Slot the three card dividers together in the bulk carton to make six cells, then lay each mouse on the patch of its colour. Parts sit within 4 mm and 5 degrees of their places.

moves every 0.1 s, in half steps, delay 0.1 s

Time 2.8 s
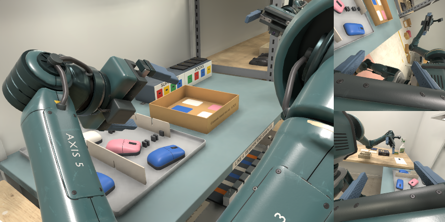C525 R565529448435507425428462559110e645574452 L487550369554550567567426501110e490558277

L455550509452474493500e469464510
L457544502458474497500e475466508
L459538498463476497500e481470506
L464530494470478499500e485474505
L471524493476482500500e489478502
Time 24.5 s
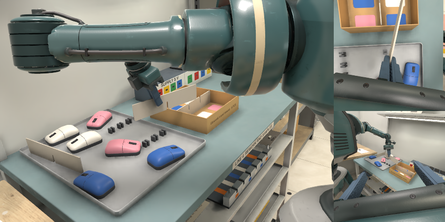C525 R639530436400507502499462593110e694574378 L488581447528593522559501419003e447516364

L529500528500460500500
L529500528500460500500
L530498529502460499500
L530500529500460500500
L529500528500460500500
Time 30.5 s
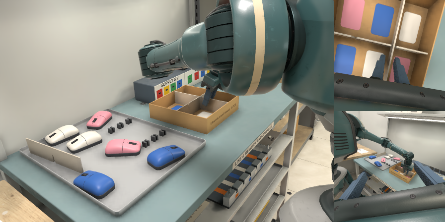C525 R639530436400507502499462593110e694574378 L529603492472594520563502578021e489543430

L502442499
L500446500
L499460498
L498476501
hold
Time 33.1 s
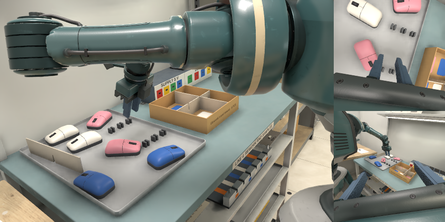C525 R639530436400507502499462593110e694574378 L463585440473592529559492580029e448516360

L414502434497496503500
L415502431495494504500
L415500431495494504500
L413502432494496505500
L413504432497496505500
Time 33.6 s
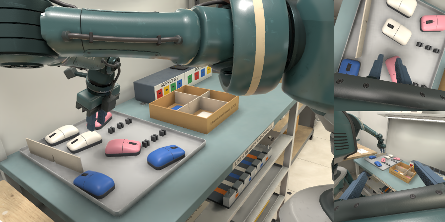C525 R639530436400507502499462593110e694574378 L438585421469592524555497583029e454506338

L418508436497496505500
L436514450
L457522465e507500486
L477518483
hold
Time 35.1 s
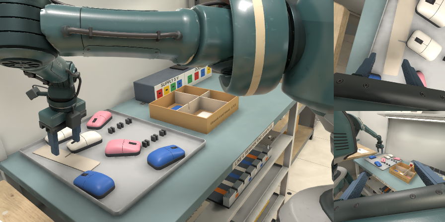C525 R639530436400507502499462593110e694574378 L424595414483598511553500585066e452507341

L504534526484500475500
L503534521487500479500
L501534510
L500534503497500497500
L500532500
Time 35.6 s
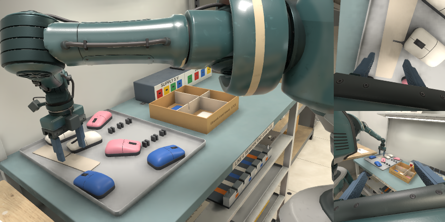C525 R639530436400507502499462593110e694574378 L424604419500600500552500585067e448515356

L500530500
L499522498
L498514501
L500510500
L500508500
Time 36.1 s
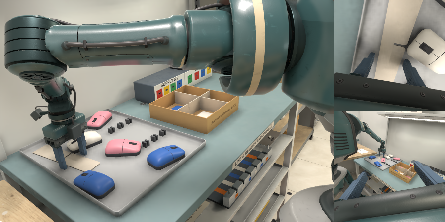C525 R639530436400507502499462593110e694574378 L424610419500600500552500585067e448517358

L500510500
L500512500
hold
hold
L500506500
L500504500502500499497
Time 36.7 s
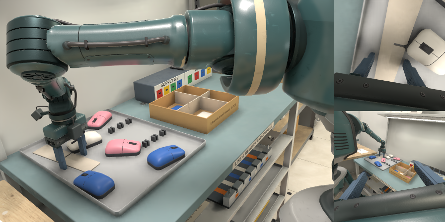C525 R640530436400506502499462593110e694574378 L424610419499600499552501585067e448517359

L500502500
hold
L501502502503500500497
hold
L501502502502500499497
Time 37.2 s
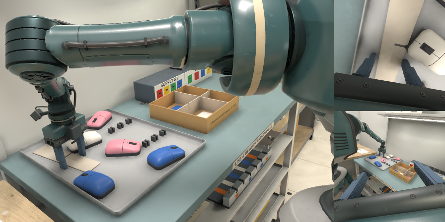C525 R639530436400507502499462593110e694574378 L424610419499600499552501585061e448517359

hold
L503502503502500499497
hold
L503502503502500499497
hold
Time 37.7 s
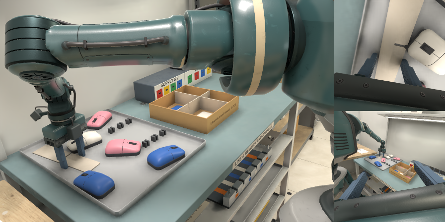C525 R639530436400507502499462593110e694574378 L424610419500600499552501585053e448517359

L503502503502500499497
hold
hold
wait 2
L501492502
L501474502500500500497
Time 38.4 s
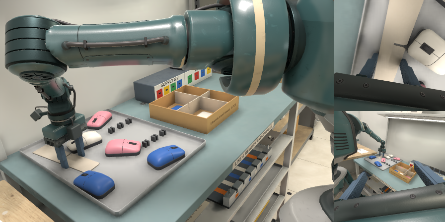C525 R639530436400507502499462593110e694574378 L424610419500600499552501585052e448517359

L500442500
L503416500
L515406505498500501500
L533412517494502502500e503496485
L554440533485504510500e496516520
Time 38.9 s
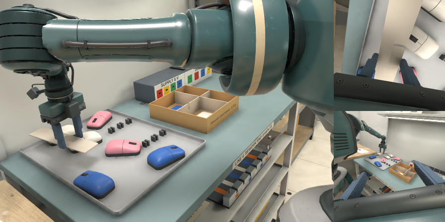C525 R639529436400507502499462593110e694574378 L428590421499600498553503585052e449513353

L573470545478506514500
L583490550473506518500
L584496549472506519500
L583498548472508519500
L583498548473508518500
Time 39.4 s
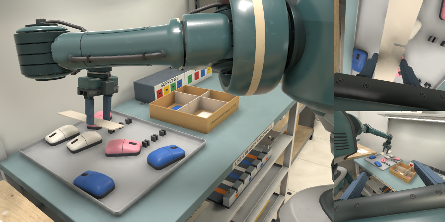C525 R639530436400507502499462593110e694574378 L446586432484596478555527579052e447520367

L583496550474508519500
L581498549474506519500
L577502547476506518500e541518612
L572504544477506517500e546484608
L558510537485504513500e544474591
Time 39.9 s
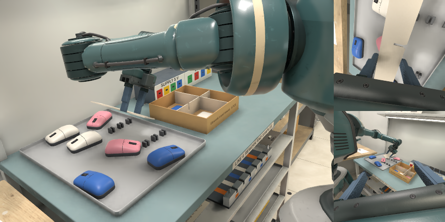C525 R639530436400507502499462593110e694574378 L469586445465584457552555565052e456528401

L545524528491502508500e536484564
L527526516
L511514507498500501500
hold
L500500500
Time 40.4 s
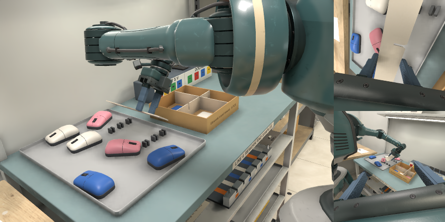C525 R639530436400507502499462593110e694574378 L476590449461580454550560562052e462527410

hold
L500506500
L500516500e501498502
L500526500e504496505
L501534502499502498500e507500508
L503538500e507510508
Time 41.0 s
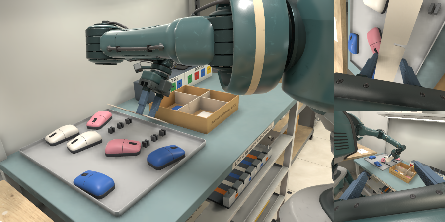C525 R639529436400507502499462593110e694574377 L476594449462580454551560562052e463527411

L503538500e507512508
L500530500
L500522500
L500520500
L500518500
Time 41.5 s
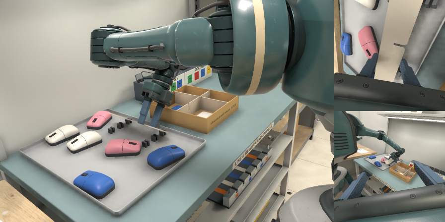C525 R639530436400507502499462593110e694574378 L476601449462580454551560561052e464529413

L500514500
L500510500
L500508500
hold
hold
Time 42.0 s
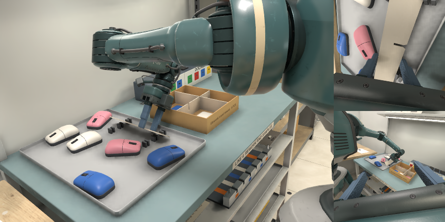C525 R639530436400507502499462593110e694574378 L476605449462580454552560561052e465530413

hold
L500498500500500500510
hold
L500500500
hold
L501498502
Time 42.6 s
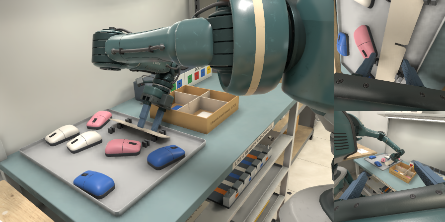C525 R639530436400507502499462593110e694574378 L476604449462580454552560561062e465530413

L505490506
L509480511
L512466514
L513456515
L512452514e504474507
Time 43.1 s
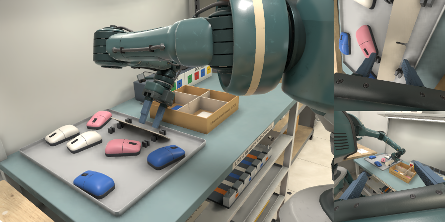C525 R639530436400507502499462593110e694574378 L478601451462580454552560561062e465529414

L509454511e504466507
L507460508e502466506
L504472505e502474506
L503484503e500486500
Le501498502
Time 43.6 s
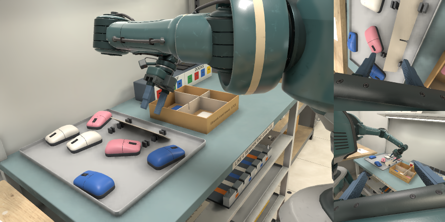C525 R639530436400507502499462593110e694574377 L480590454462580454552560561062e466522416

hold
hold
L495502494510500497497
L491502489523500493500
L487502488536502490497
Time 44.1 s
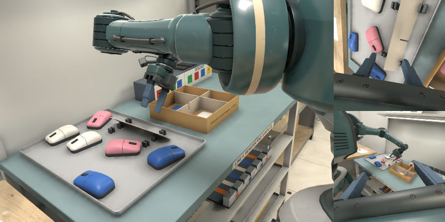C525 R639530436400507502499462593110e694574377 L479589453463583458552556564059e463521412

L489504491545504485500
L489506493550504481497
L490504495551504480500
L492502494551502480497
L492502491551502480500
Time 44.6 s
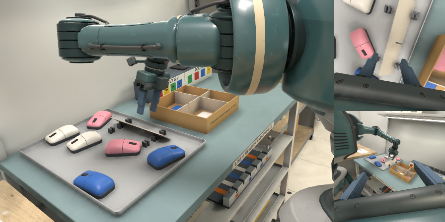C525 R639530436400507502499462593110e694574377 L476590452475597497560517578050e450521387

L491500492551502480497
L491498492550504478500
L489500491549504477500
L491502489546504477500e507500391
L491504489538502480500e511502414
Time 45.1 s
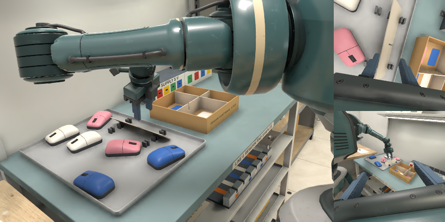C525 R639530436400507502499462593110e694574378 L473590449494591541561471574047e448521357

Re501502502 L492508491530502485500e510502438
hold
L499502498506500498500
hold
hold
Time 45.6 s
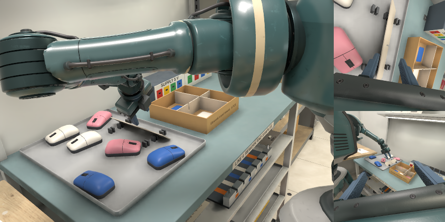C525 R639530436400507502499462593110e694575378 L472591447503583556558453566047e449521349

L500510503
L501520504497500500500
L504530507
L507534508
L507532508
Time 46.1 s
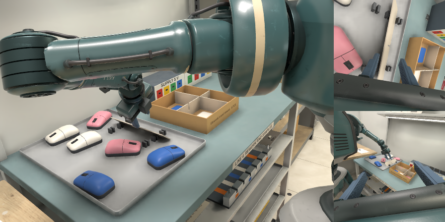C525 R639530436400507502499462593110e694575378 L472595448503583555558454567047e449521351

L507526508
L508522509
L509522508
L507518508
L504514505
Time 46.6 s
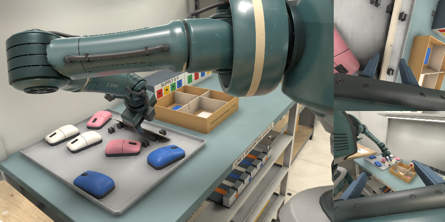C525 R639530436400507502499462593110e694575378 L475602450503583555558453567047e448522358

L503508503
hold
hold
L500500500500500500494
hold
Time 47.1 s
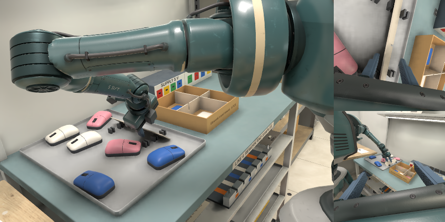C525 R639530436400507502499462593110e694575378 L475604451503583555558454567047e448522360

hold
L500500500500500500494
hold
L500500500500500500494
hold
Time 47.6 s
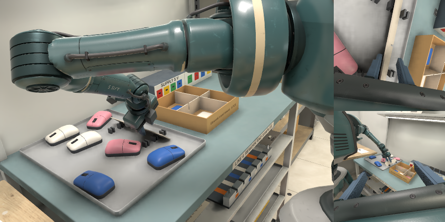C525 R639530436400507502499462593110e694575378 L475604451503583555558454567035e448522360

L500498500500500500494
hold
L500500500500500500494
hold
L500500500499500498494
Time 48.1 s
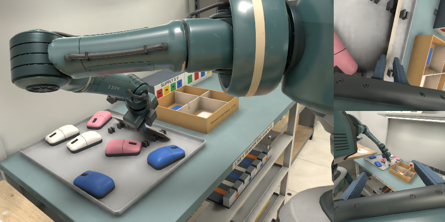C525 R639530436400507502499462593110e694575378 L475604451503583555558454567017e448522360

L500500500
L500500500500500500497
hold
L500500500500500500497
hold
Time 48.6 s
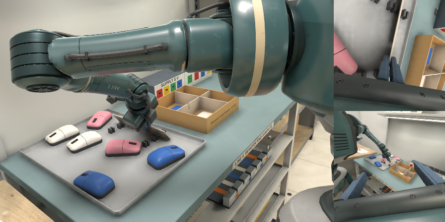C525 R639530436400507502499462593110e694575378 L475604451503583555558453567003e448522360

hold
hold
hold
L499490498498500501504
L499474498
L501442502
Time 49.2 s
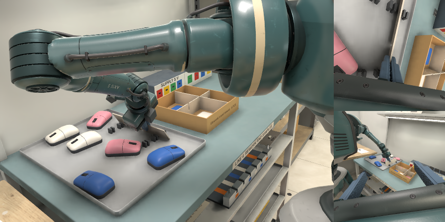C525 R639530436400507502499462593110e694575378 L475602451503583555558454567002e448522359

L501418502
L507400502
L514398507498500501500
L537414518491494508500
L563440530484490511500
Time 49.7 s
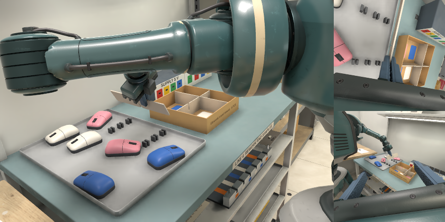C525 R639530436400507502499462593110e694575378 L477580452502584554558455568002e448521353

L580464542479488515500
Re499500498 L587480544476488515500e513484660
L587492544477486517500
L587496544479486515500
L592502543478488514500
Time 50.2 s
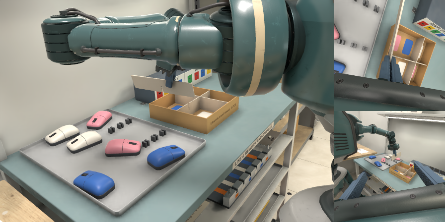C525 R639530436400507502499462593110e694575378 L499572463484592536554477581002e450518387

L590502544478488514500
L590506544478488514500
L588512541481488511500
L570524532487492509500e582500577
L545532522493496504500
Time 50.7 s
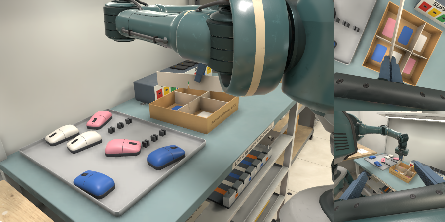C525 R639530436400507502499462593110e694575378 L522574474471594516545499589002e472516422

L520522512
L505508503
hold
hold
L493512504
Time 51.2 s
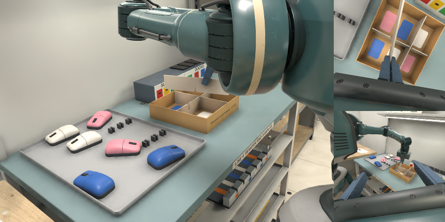C525 R639530436400507502499462593110e694574378 L526578475470594513545502589002e479516428

L485524507
L479532510
L478532511
L478534511
L479532510
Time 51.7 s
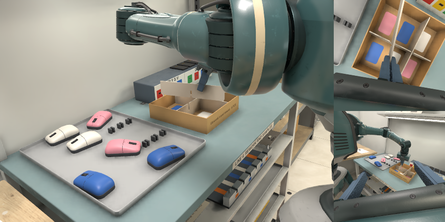C525 R639530436400507502499462593110e694574378 L522585477470594513545502589002e478519427

L487528506
L496526501500502500500
L499520498500508500500
L497516497500516500500
L496514493500522500500
